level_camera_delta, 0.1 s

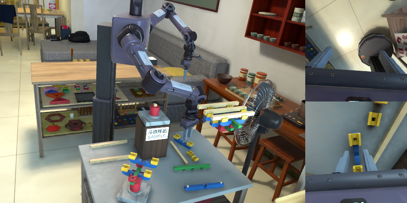R 278 786 1308, 0 100 -1, -70 0 -71, 31. L 304 607 1888, 0 100 0, -14 0 -99, 110. Base. Camera 854, 4 41 91, 99 -10 0

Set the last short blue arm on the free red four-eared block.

R499507501500500500500 L501500500 B500500500
